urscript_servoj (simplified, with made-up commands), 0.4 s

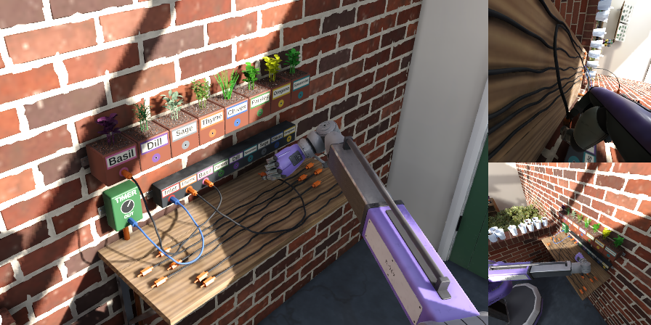R joints 35 96 245 62 -96 -156, 758 -271 60, 79 21 -57, -28 96 -3, 0, tips 15 37 121, 17 60 122, 7 32 70, -8 29 65, -17 31 57. Torso joints 461. Base. Camera -41 696 878, 58 -62 -53, -73 -68 0
servoj([0.6171, 1.6689, 0.245, 1.0765, -1.6732, -2.7150])
rq_move(255)
set_thumb([0.015, 0.037, 0.121])
set_index([0.017, 0.060, 0.122])
set_middle([0.007, 0.032, 0.070])
set_ring([-0.008, 0.029, 0.065])
set_little([-0.017, 0.031, 0.057])
set_torso([0.461])
set_base([0.000, 0.000, 0.0000])

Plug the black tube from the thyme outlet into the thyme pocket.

servoj([0.6201, 1.6785, 0.233, 1.0775, -1.6802, -2.7070])
set_thumb([0.017, 0.053, 0.115])
set_index([0.019, 0.045, 0.117])
set_ring([-0.008, 0.029, 0.064])
set_little([-0.016, 0.031, 0.057])
set_base([0.000, 0.000, 0.0001])
